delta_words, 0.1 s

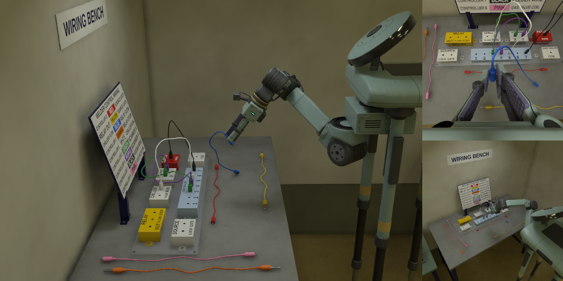R 54 611 1565, -59 80 5, 8 0 100, 14. Base. Camera 877, -1 37 93, 100 3 0

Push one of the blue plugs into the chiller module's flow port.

R left 55 down 25 near 23 tipaway 1 cw 11 tipleft 5 close 14 B500500500
